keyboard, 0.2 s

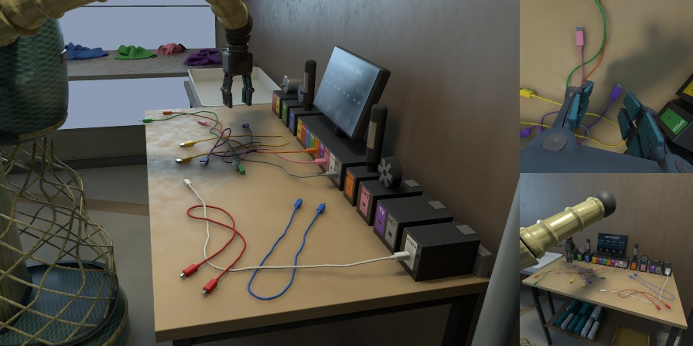R -62 424 1426, -1 100 0, 89 1 45, 53. Base. Camera 523, 1 43 90, 100 -2 0

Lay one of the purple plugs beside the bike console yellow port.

> d20 f17 s5 e10
